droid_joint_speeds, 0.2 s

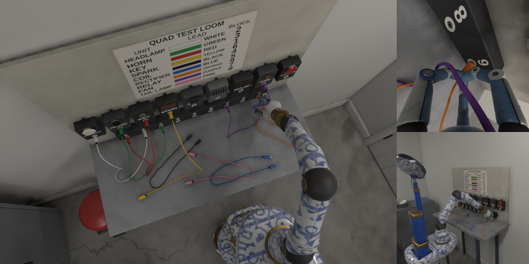R joints 15 30 -3 104 88 14 -39, 680 -133 64, 73 1 -68, 35 -86 37, 0, tips 0 -9 134, 5 3 131, -8 6 134. Torso joints 477. Base. Camera 256 315 1225, 30 -10 -95, -31 -95 0

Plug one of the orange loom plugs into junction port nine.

[0.00, 0.00, 0.00, -0.01, -0.01, 0.00, 0.01, 0.89, 0.000, 0.000, 0.000, 0.000, 0.000, 0.000, 0.000, 0.000, 0.000, 0.000, 0.000, 0.000, 0.00]
